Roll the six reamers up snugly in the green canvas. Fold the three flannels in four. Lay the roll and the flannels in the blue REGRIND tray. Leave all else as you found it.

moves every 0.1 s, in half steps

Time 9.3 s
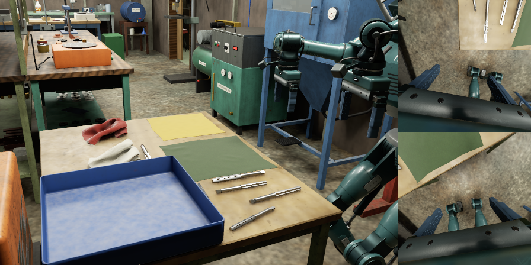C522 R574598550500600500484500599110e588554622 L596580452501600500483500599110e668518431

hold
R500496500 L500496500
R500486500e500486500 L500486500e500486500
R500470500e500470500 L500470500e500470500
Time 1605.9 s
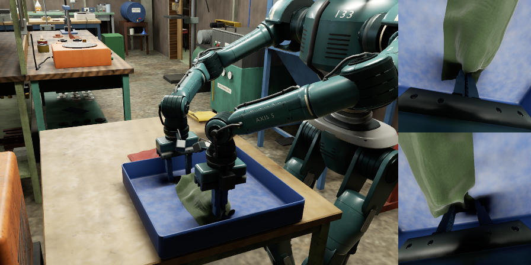C522 R487631479505600502408506461044e508564548 L514629431500600500592500539004e576541405

R500502500
hold
hold
hold
R500504500
R500506500
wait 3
R501506502500500500497
hold
R504506503502500499497
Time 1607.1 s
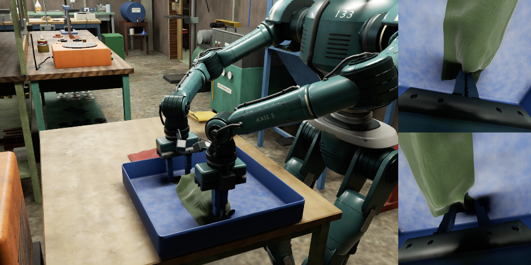C522 R487631479504600501408504461041e508564548 L515629431500600500592500539004e576541405

R506506504
R506506504502500499497
hold
R505506502501500497497
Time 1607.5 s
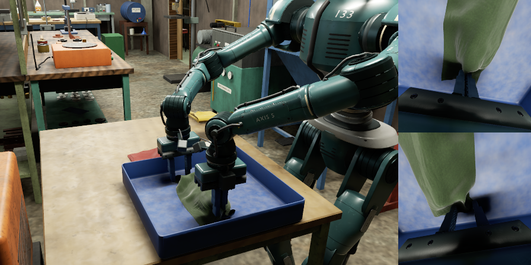C522 R488631479504600502408504461035e508564548 L515629431500600500592500539004e576541405

R506506504
R506506504502500499497
R506506504
R506506504501500497497
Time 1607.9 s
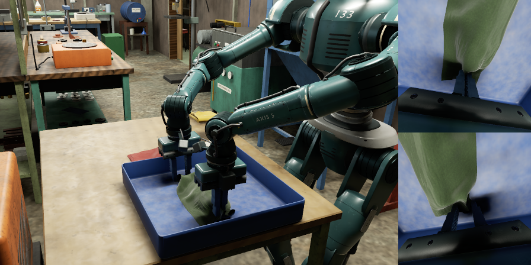C522 R488631480504600502408505461030e508564549 L515629431500600500592500539004e576541405

hold
R505506502502500499497
R506506504
R506506504500500500497
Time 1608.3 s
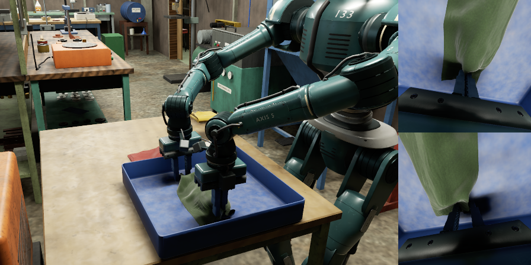C522 R489631480504600502408505461024e508564549 L514629431500600500592500539004e576541405

R506506504
R506506504501500497497
hold
R505508502502500499497
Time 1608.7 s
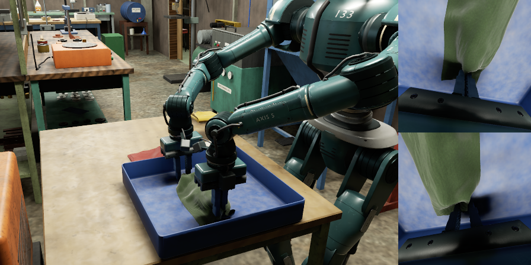C522 R490631480505600502408505461019e508565550 L514629431500600500592500539004e576541405

R506508504
R506506504502498499497
R506506504
R506506504501500497497
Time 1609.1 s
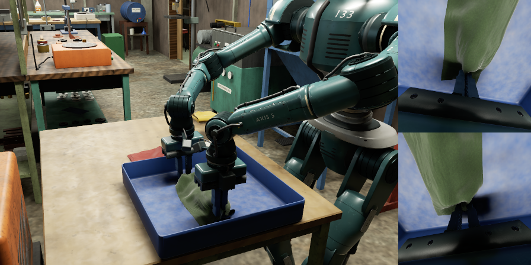C522 R491632481504600502408505461013e508565550 L514629431500600500592500539004e576541405

R506506504
R506508504500500500497
hold
R504506503502500499497
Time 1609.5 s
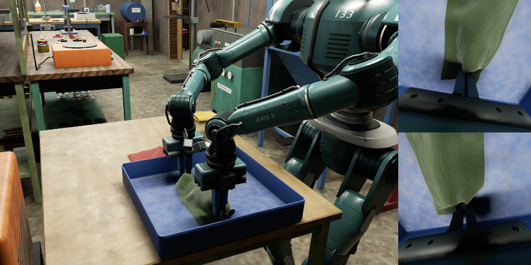C522 R491632481504600502408505461008e508565551 L514629431500600500592500539004e576541405

R504506503
hold
hold
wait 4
R501506502500500500497
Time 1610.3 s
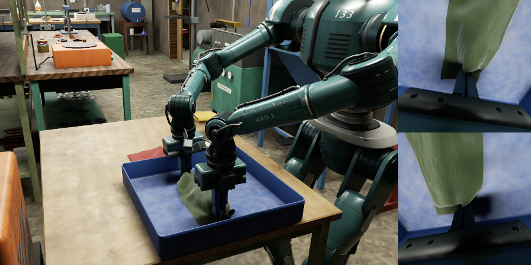C522 R491631481505600502408505461003e508565551 L514629431500600500592500539004e576541405

R500506500 L497500499
R497504499 L495502498
R492502497499500503504 L494502496
R487498496498500505500 L490502494
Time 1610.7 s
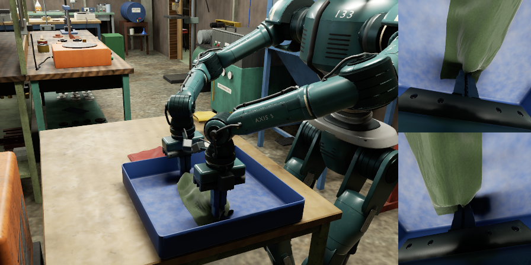C522 R491631481505600502408505461003e508565551 L514629431500600500592500539004e575541406

R483494493498500505500 L487502493
R480494492498498505500 L486502494
R480494492 L485502492498500501500
R480496492497500504500 L483502493
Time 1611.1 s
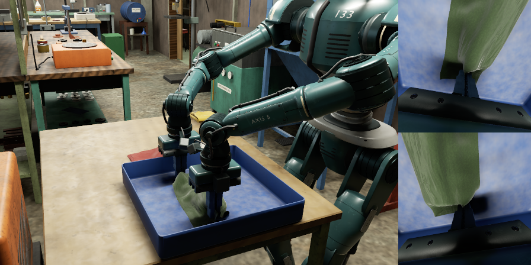C522 R487630480501600501408501461003e508564550 L511629429500600500592500539004e574542407

R479498490 L480502492499500503500
R478500491499500503500 L480500492
R479500490 L482500491499500503500
R479502490499500503500 L483502493
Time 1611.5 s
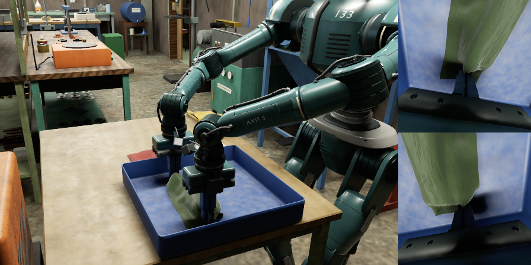C522 R483630477499600500408499461003e508563547 L507630427499600500592501539004e573543409

R478502491 L481502494
R478500491499500503500 L480500492499500503500
R480500492 L482500491
R483500493 L485500492
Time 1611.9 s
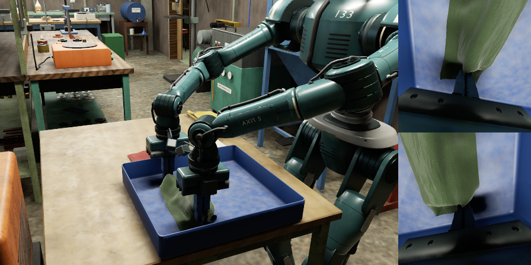C522 R478630476498600499408498461003e508562544 L503630425498600499592503539004e571544411

R486500494499500503500 L487500496498500501500
R489500496 L491500496
R495502498 L496502497
R497502499
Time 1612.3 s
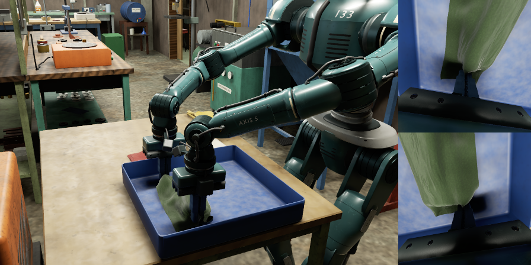C522 R476630475497600499408497461003e509562542 L501630425497600498592503539004e570545413

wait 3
R500500500
R500498500 L500498500
R500494500 L500494500
R503490501 L502492499502500499500
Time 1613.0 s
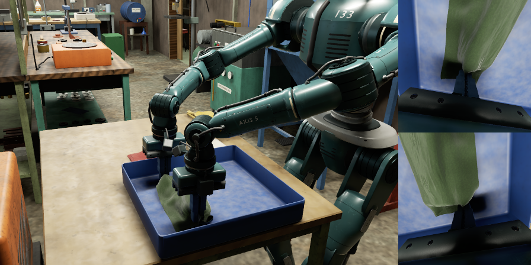C522 R476630475497600499408497461003e509562542 L501629425497600498592503539004e570545412

R504488503501502497500 L502490499
R504486503 L502488499
R504488500 L504490500
R507490501 L507492501
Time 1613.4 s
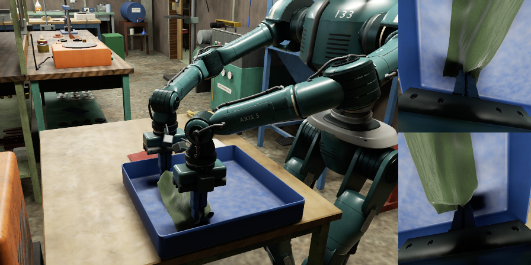C522 R477627475498600499408498461003e508561543 L502627425498600499592502539004e571543411

R511494504 L511494504
R512496505 L512498505501500497500e502492495
R514500506501500497500 L513500504e502490495
R514500506 L514500506
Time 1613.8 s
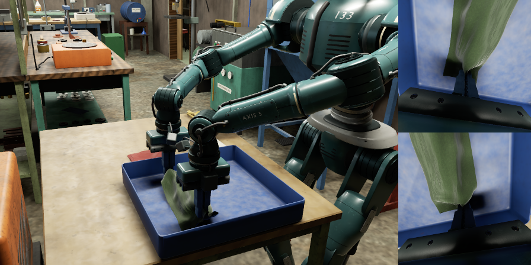C522 R479626476499600499408499461003e507561545 L504627426499600500592501539004e571542410

R514500506 L513498504
R514500506 L513500504
R514500506 L513500504
R514500506 L514500506
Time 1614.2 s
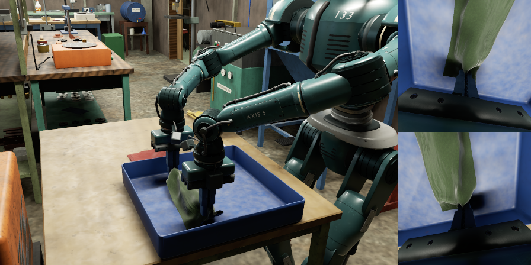C522 R482626477499600500408499461003e507562548 L507626427499600500592501539004e573541408

R514500506 L514498506
R514500506 L514498506501500497500
R514500506 L513500504
R514500506501500497500e497496508 L513500504
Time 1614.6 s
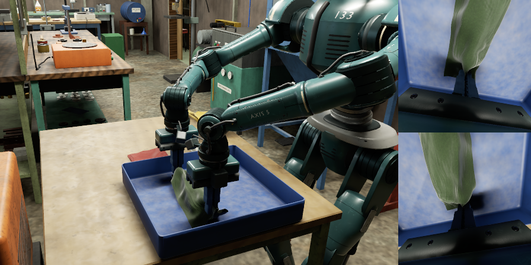C522 R486626478499600499408499461003e507563550 L510626428500600500592500539004e574540407

R514500506 L513500504
R512498505 L513500504
R509500504
hold
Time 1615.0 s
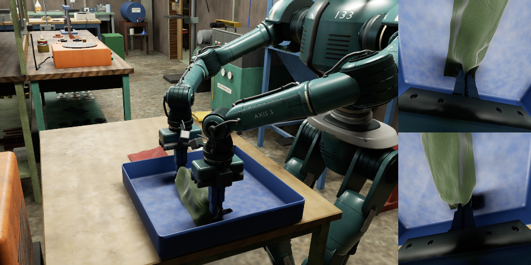C522 R488626479500600500408500461003e507563551 L512626429500600500592500539004e576540405

hold
L503500501
hold
hold
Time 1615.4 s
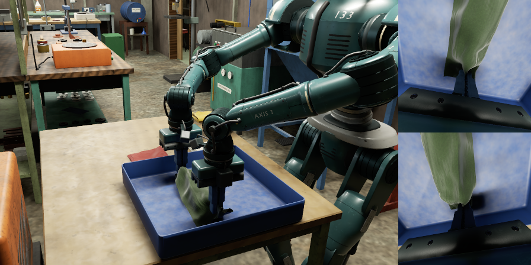C522 R488626480500600500408500461003e507563551 L513626429500600500592500539004e576540405

hold
hold
hold
hold
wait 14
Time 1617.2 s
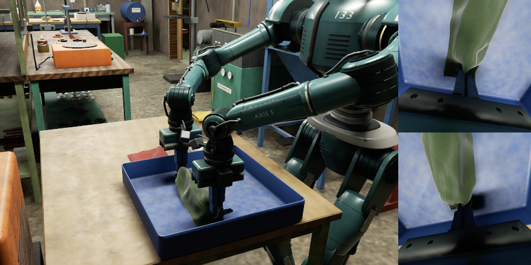C522 R488626480500600500408500461003e507563551 L513626429500600500592500539004e576540405

hold
hold
hold
hold
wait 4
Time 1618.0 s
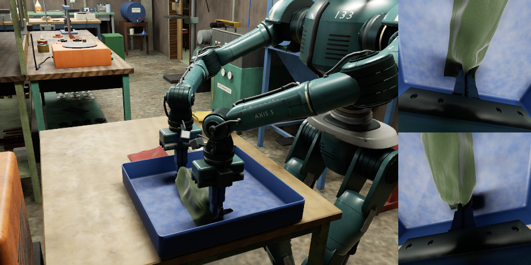C522 R488626480500600500408500461003e507563551 L513626429500600500592500539004e576540405

hold
hold
hold
hold
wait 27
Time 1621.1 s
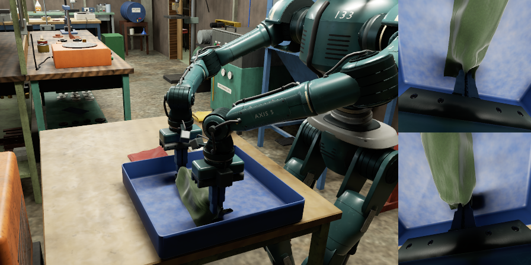C522 R488626480500600500408500461003e507563551 L513626429500600500592500539004e576540405

hold
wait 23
R503500501
L503498501
R506500504 L505498502
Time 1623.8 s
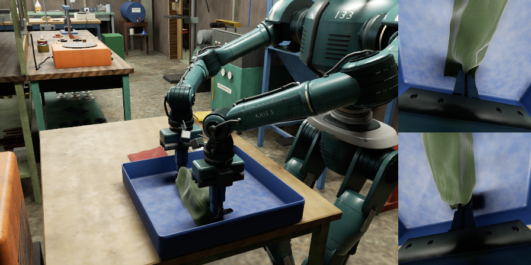C522 R488626480500600500408500461003e507563552 L513626429500600500592500539004e576540405

R512500505 L511500504
R514500506 L513500504
R515500508 L513500504
R517500507 L513500504
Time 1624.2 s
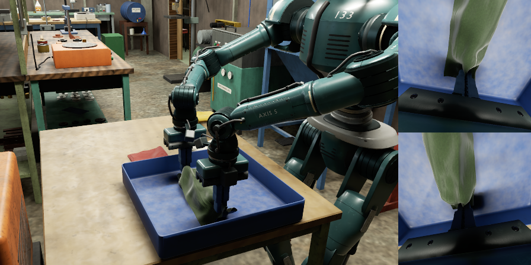C522 R491626481500600500408500461003e507563554 L515626430500600500592500539004e577540404

R517500507 L514498506
R514500506 L514498506
R514500506 L513500504
R514500506 L513500504
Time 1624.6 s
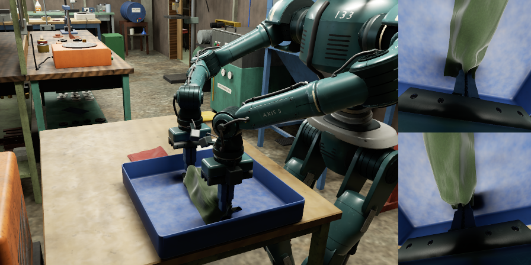C522 R495626482500600500408500461003e507564555 L518626432500600500592500539004e579539403

R515500508 L516500505
R517500507 L516500505
R517500507 L513500504
R514500506 L512498505
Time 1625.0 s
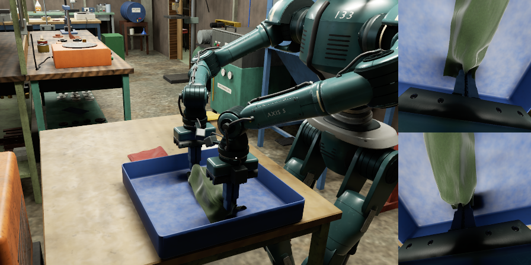C522 R498626484500600500408500461003e507565557 L521626433500600500592500539004e580539401

R512500505 L512498505
R508500503 L508500503
R504500503 L504500500
L503500501
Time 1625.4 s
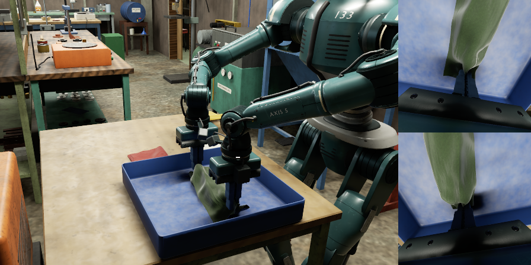C522 R499626484500600500408500461003e507565558 L523626434500600500592500539004e581539401

hold
hold
hold
hold
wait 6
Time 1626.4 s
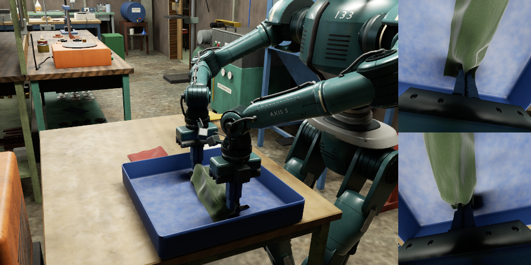C522 R499626484500600500408500461003e507565558 L523626434500600500592500539004e581539401

hold
hold
hold
hold
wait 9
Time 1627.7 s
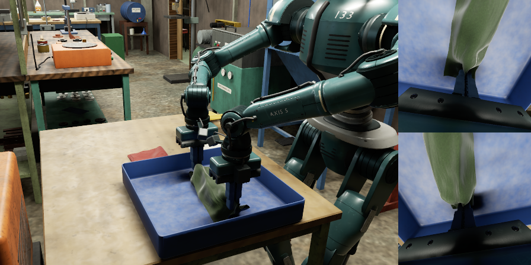C522 R499626484500600500408500461003e507565558 L523626434500600500592500539004e581539401

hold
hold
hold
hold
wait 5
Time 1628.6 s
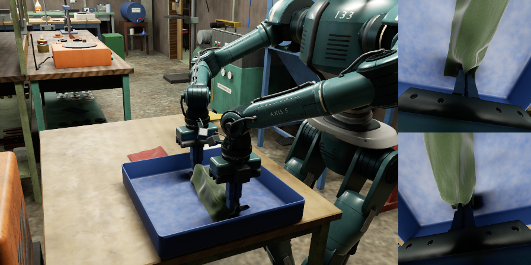C522 R499626484500600500408500461003e507565558 L523626434500600500592500539004e581539401

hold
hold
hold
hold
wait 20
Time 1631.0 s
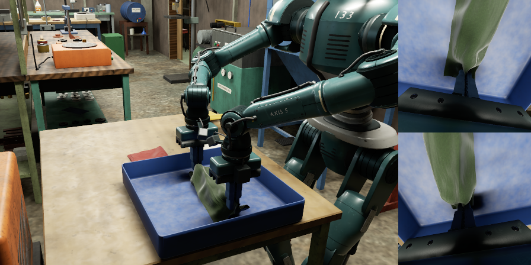C522 R499626484500600500408500461003e507565558 L523626434500600500592500539004e581539401

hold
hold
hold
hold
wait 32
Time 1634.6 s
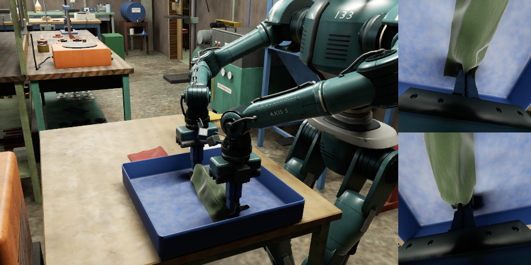C522 R499626484500600500408500461003e507565558 L523626434500600500592500539004e581539401

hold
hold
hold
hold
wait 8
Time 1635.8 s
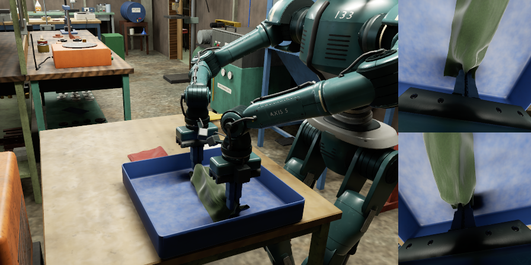C522 R499626484500600500408500461003e507565558 L523626434500600500592500539004e581539401

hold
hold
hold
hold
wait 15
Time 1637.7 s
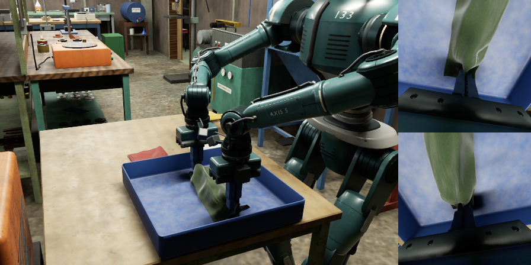C522 R499626484500600500408500461003e507565558 L523626434500600500592500539004e581539401

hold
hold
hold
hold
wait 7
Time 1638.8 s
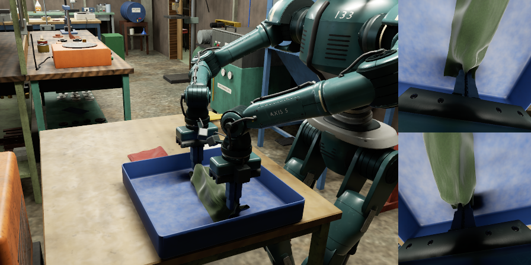C522 R499626484500600500408500461003e507565558 L523626434500600500592500539004e581539401

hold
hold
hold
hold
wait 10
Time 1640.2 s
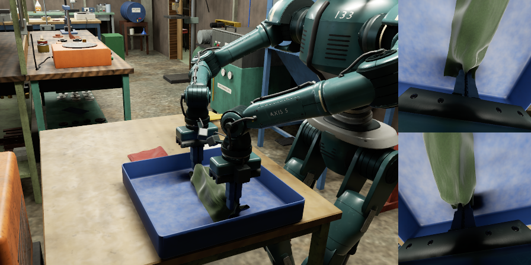C522 R499626484500600500408500461003e507565558 L523626434500600500592500539004e581539401

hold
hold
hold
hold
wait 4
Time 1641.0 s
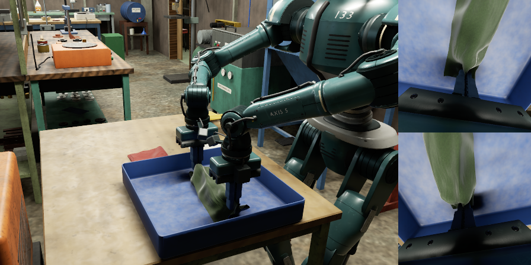C522 R499626484500600500408500461003e507565558 L523626434500600500592500539004e581539401

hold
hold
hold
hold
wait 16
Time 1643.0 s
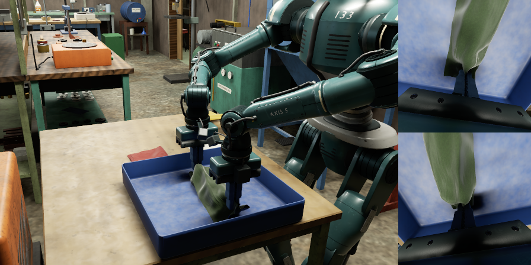C522 R499626484500600500408500461003e507565558 L523626434500600500592500539004e581539401

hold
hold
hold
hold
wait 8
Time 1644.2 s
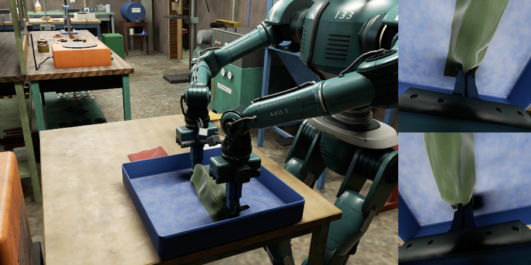C522 R499626484500600500408500461003e507565558 L523626434500600500592500539004e581539401

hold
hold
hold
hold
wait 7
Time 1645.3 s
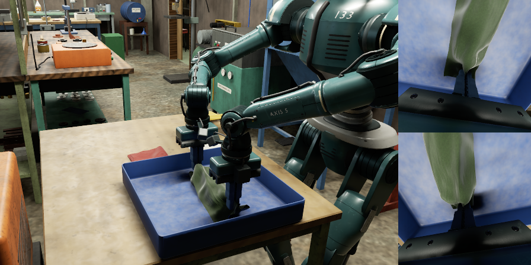C522 R499626484500600500408500461003e507565558 L523626434500600500592500539004e581539401

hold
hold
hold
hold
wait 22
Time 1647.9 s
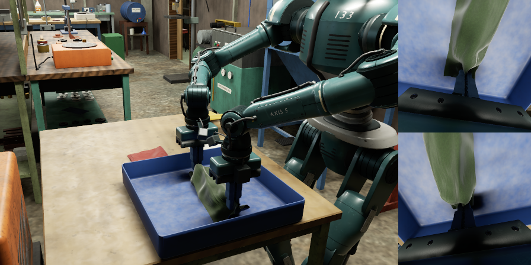C522 R499626484500600500408500461003e507565558 L523626434500600500592500539004e581539401

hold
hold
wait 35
R500498500500500500490 L500498500499500498490
L499498498
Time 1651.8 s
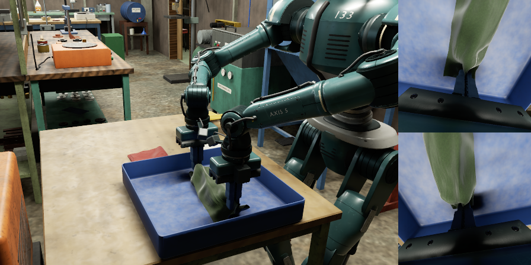C522 R499626484500600500408500461003e507565558 L523626434500600500592500539004e581539401

R499496498 L496496497
R496492497 L495494498
R495490498500498500500 L493492499e496488502
R495490498 L494490496
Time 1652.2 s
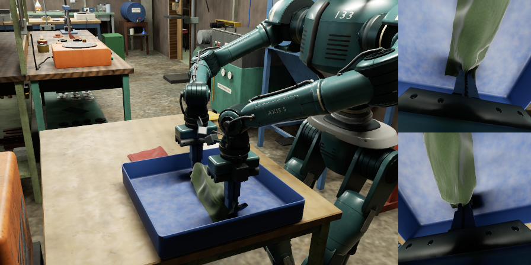C522 R498624484500600500408500461003e506564558 L522625433500600500592500539004e580538401

R494490496 L494490496
R496490496 L493490495498498501500
R496490496 L492490497
R495490498 L492490497
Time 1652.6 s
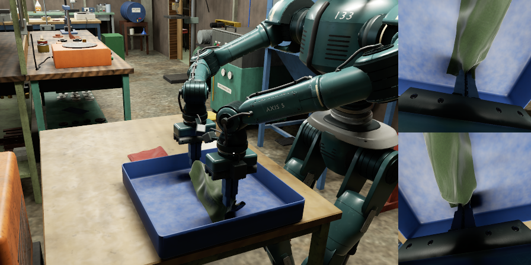C522 R497622483500600500408500461003e506564557 L520623433500600500592500540004e580536402

R495488498 L495490498
R495488498 L495490498
R496488496 L495490498
R496490497 L495490498
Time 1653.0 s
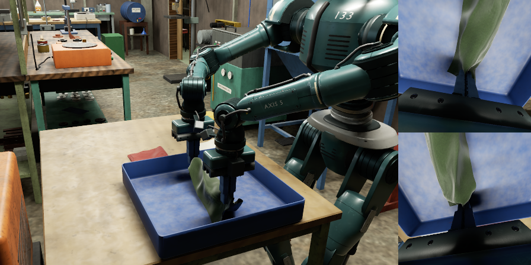C522 R496620483500600500408500461003e506563556 L519622432500600500592500540004e579536402

R496490497 L495490498
R496490497 L495490498
hold
L497496499
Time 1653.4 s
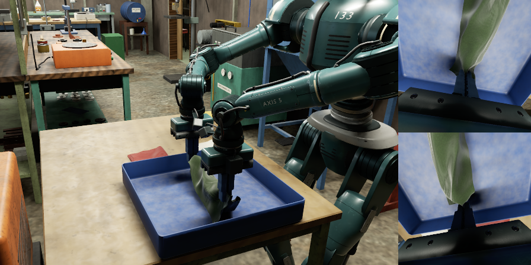C522 R496618482500600500408500461003e505562556 L518620432500600500592500540004e579535402

R500498500
hold
hold
hold
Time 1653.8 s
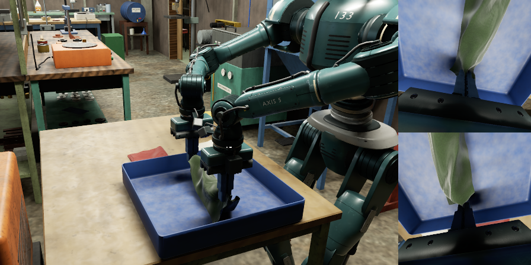C522 R496618482500600500408500461003e505562556 L518620432500600500592500540004e579535402

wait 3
R500498500
R500494500
R498492501 L500500500
R498490501
